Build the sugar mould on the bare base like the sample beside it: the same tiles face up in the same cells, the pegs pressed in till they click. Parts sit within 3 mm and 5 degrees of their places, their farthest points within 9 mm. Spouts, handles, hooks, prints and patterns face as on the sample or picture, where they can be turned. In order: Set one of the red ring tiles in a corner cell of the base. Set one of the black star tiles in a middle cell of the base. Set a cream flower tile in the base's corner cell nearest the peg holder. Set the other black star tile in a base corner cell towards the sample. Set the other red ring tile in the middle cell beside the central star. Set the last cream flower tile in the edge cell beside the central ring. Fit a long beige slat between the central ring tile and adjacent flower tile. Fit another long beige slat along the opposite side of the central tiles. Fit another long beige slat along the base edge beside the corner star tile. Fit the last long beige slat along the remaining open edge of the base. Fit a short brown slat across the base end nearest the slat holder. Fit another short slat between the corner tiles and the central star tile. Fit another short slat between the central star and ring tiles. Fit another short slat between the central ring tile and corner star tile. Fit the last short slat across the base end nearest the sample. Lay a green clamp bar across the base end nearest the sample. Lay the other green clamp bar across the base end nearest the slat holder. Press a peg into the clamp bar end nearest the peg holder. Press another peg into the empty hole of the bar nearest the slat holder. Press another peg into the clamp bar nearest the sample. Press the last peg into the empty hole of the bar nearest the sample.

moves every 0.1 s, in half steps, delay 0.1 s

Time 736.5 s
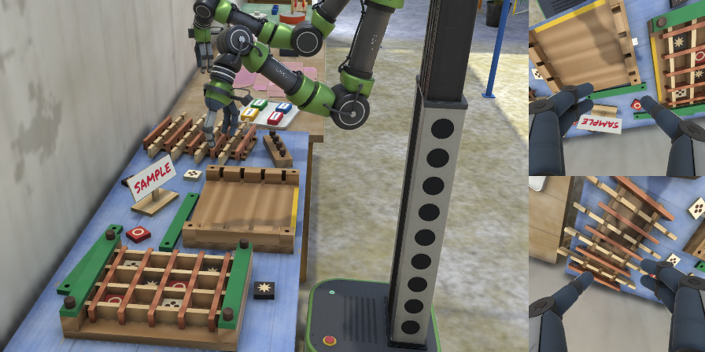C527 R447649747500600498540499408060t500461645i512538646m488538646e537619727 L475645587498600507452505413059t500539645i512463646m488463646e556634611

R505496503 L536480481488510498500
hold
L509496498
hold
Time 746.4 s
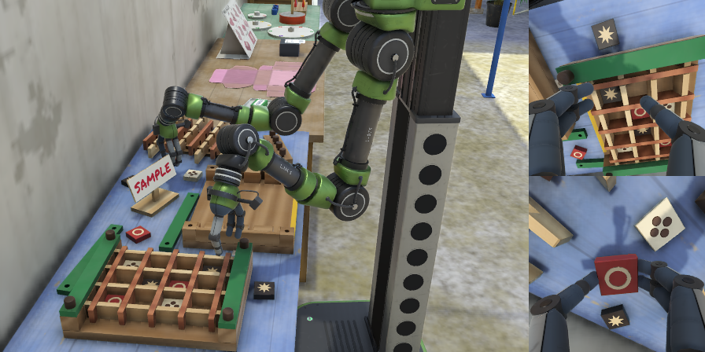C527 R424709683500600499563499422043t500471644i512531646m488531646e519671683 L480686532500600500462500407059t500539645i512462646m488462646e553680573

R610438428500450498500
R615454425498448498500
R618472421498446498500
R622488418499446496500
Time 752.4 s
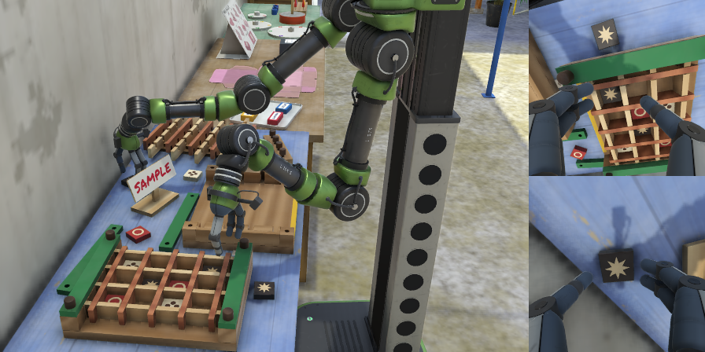C527 R394714668500600500579499439060t500460646i512538647m488538647e492649675 L480686532500600500462500407059t500539645i512462646m488462646e553680573

hold
hold
hold
R502508502
R504518503500500502500
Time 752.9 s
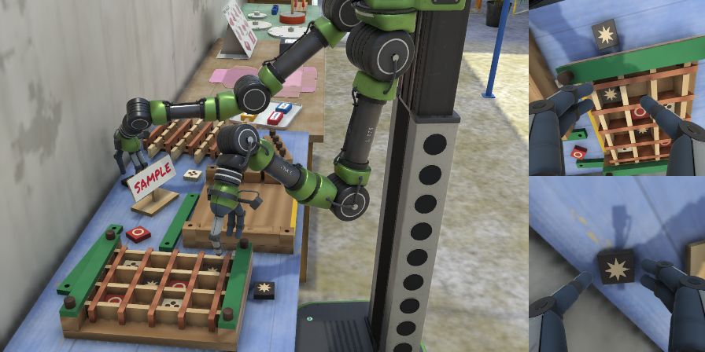C527 R394715668500600500579500438060t500460646i512538647m488538647e492649674 L480686532500600500462500407059t500539645i512462646m488462646e553680573

R504526503
R504526501
R502516500
hold
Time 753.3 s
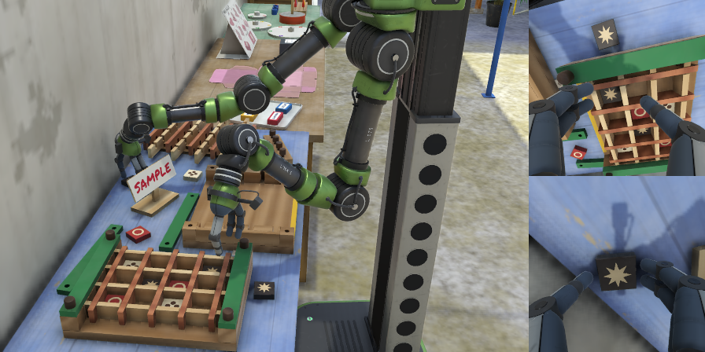C527 R394719668500600500579500438060t500460646i512538647m488538647e492649674 L480686532500600500462500407059t500539645i512462646m488462646e553680573

hold
hold
R504500503t500504500i500496500m500496500
R504502503t500505500i500495500m500495500
Rt500505500i500495500m500495500
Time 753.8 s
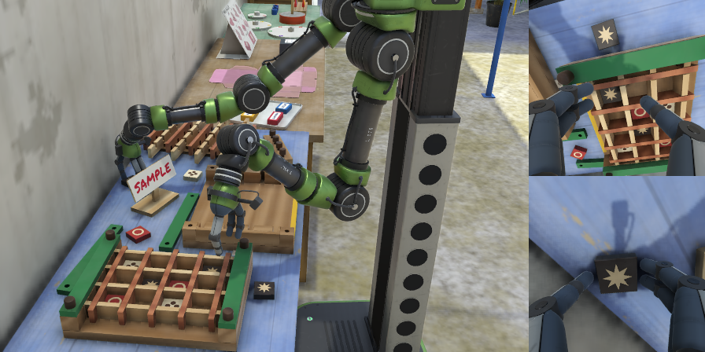C527 R394720668499600500579500438057t500462646i512536647m488536647e492648674 L480686532500600500462500407059t500539645i512462646m488462646e553680573

Rt500505500i500495500m500495500
Rt500506500i500495500m500495500
Rt500506500i500495500m500495500
Rt500501500i500499500m500499500
R502494500t500513496i500490498m500490498
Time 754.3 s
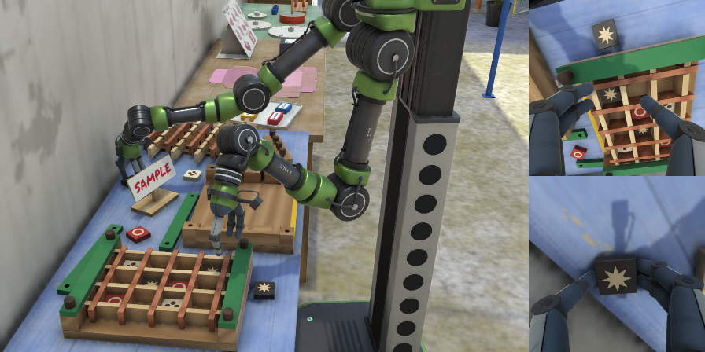C527 R394720668499600500579500438046t500468646i512531647m488531647e492648674 L480686532500600500462500407059t500539645i512462646m488462646e553680573

R504480501t500526490i500480494m500480494
R504458499t500535485i500472491m500472491
R513428498
R519402496500498500500t500532487i500471490m500471490
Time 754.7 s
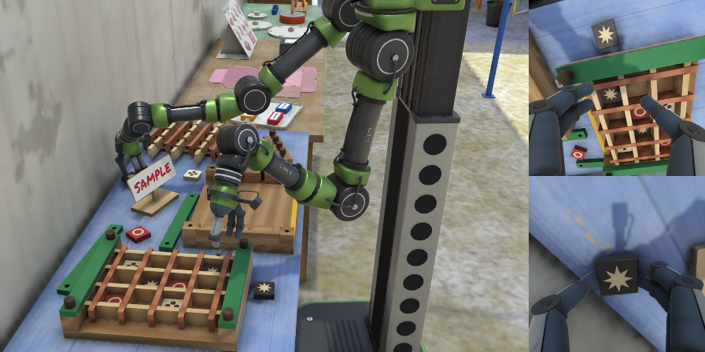C527 R394716668499600500579500438043t500471644i512531647m488531647e493649675 L480686532500600500462500407059t500539645i512462646m488462646e553680573

R528378491500496498500
R535364489500494498500
R544356484500492498500
R555362480500490498500
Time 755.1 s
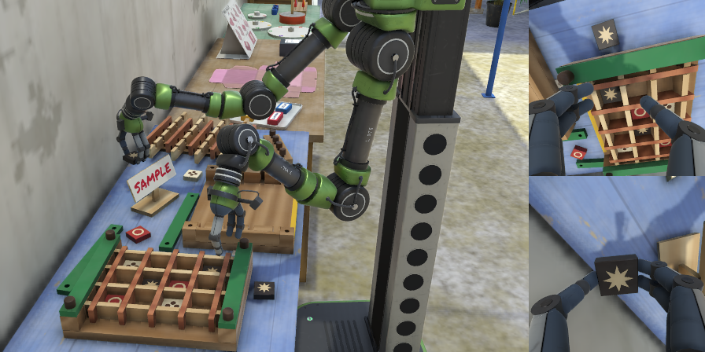C527 R399695666499600500580500440043t500471644i512531647m488531647e496653674 L480686532500600500462500407059t500539645i512462646m488462646e553680573

R583396472500486498500
R610436459498482498500
R634472451498478498500
R643488449500476498500
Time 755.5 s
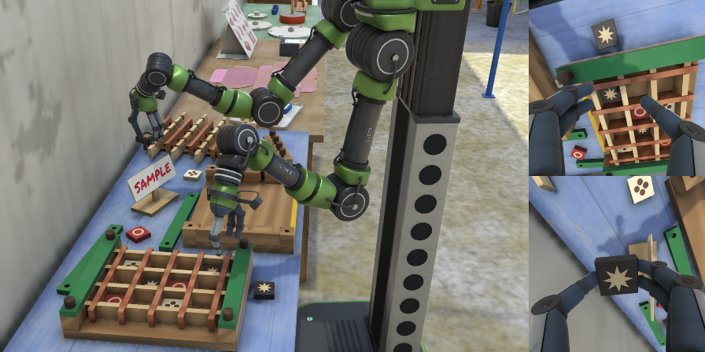C527 R414678660500600499585500448043t500471644i512531647m488531647e502658673 L480686532500600500462501407059t500539645i512462646m488462646e553680573

R647498448500474498500
R647502448500474498500
R645512447499474496500
R643524449499476496500
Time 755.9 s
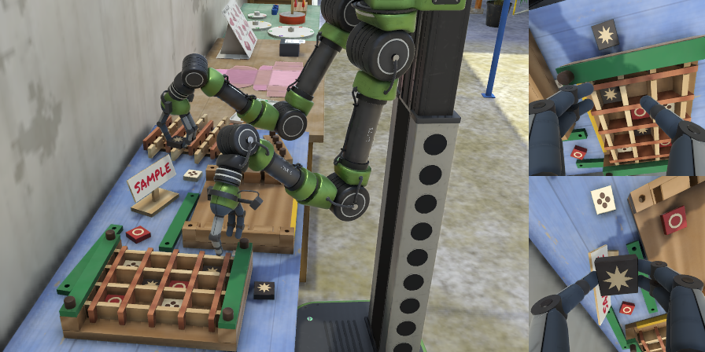C527 R439677650500600500592500462043t500471644i512531647m488531647e519669672 L480686532500600500462500407059t500539645i512462646m488462646e553680573

R640540450499476496500
R638552450500478498500
R634560451500478498500
R632564451500478498500
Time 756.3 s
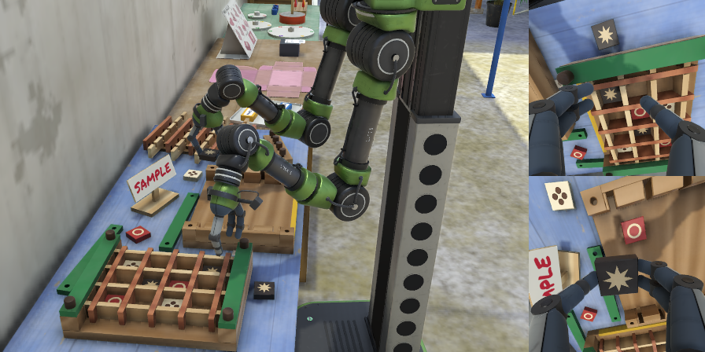C527 R464684641501600500597499475043t500471644i512531647m488531647e538677674 L480686532500600500462500408059t500539645i512462646m488462646e553680573

R627572454498478498500
R614578459498480498500
R583586474498486498500
R548590485
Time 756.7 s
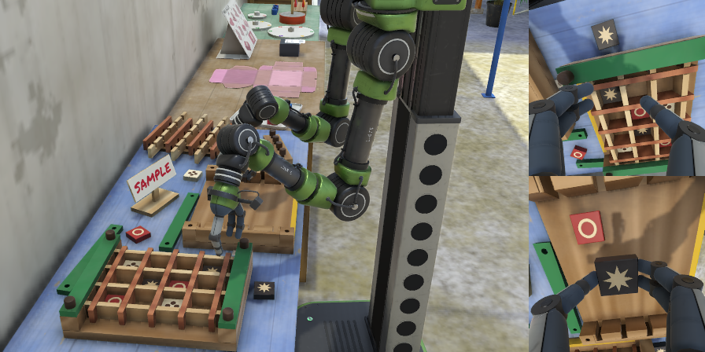C527 R485697632501600500599499488043t500471644i512531647m488531647e555680683 L480686532500600500462500407059t500539645i512462646m488462646e553680573

R522582494
R509566498498498500500
R504538501
R502516502
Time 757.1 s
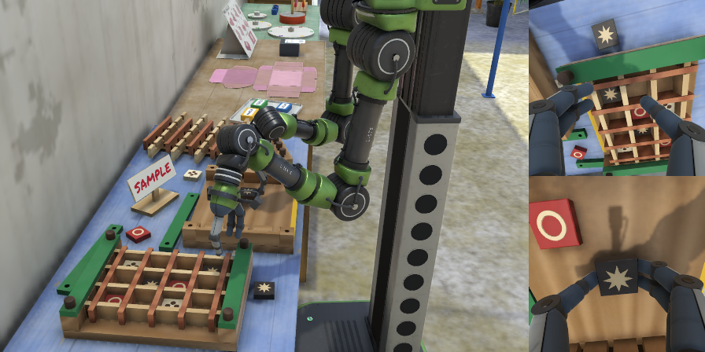C527 R489711631502600500600498490043t500471644i512531647m488531647e562681689 L480686532500600500462500408059t500539645i512462646m488462646e553680573

R502504502500500500500
hold
hold
R500502500
R498506500498498500500
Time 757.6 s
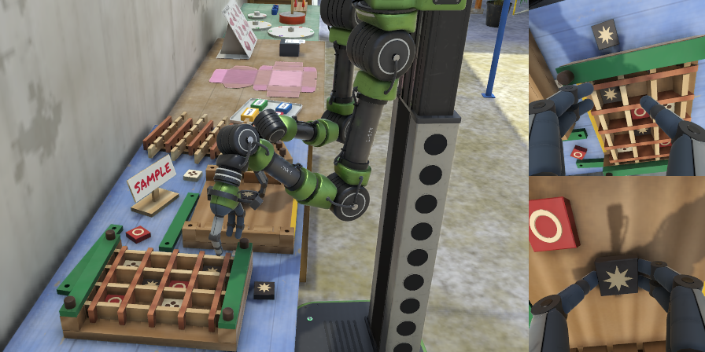C527 R489712631502600500600498491043t500471644i512531647m488531647e562681690 L480686532500600500462500407059t500539645i512462646m488462646e553680573

R500508502
R500508502
Rt500531488
hold
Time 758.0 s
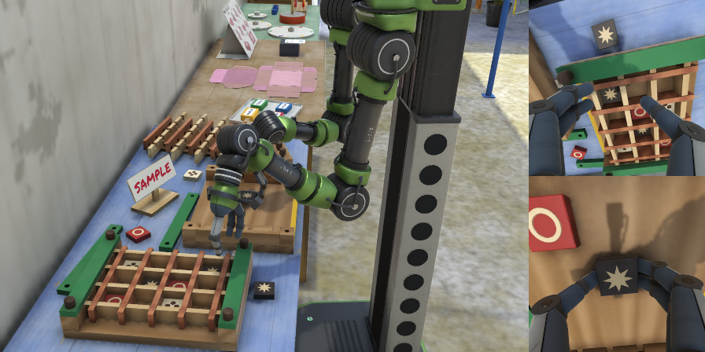C527 R489714631502600499600497491043t500471644i512531647m488531647e563681690 L480686532500600500462500407059t500539645i512462646m488462646e553680573

hold
R504502501t500524492i500478493m500477493
R504502501500500498500t500508498i500492498m500492498
Rt500499500i500501500m500501500
Rt500498500i500502500m500502500
